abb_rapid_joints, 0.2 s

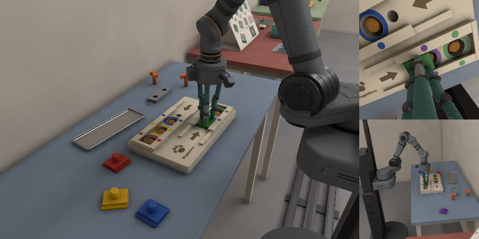R joints -44 62 20 123 -10 43 -46, 458 19 58, 0 1 -100, 26 -96 -1, 26. Torso joints 685. Base. Camera 161 763 555, 40 -74 -54, -88 -47 0
MoveAbsJ [-43.8,62.0,20.4,122.8,-10.1,43.3,-45.6], vmax, fine, tool0;
g_MoveTo 25.6;
Set_torso [685.0];
Set_base [0.0,0.0,0.0];

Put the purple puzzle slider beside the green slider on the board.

MoveAbsJ [-40.7,66.6,21.8,120.7,-10.5,44.3,-53.5], vmax, fine, tool0;
Set_base [0.0,0.1,0.0];
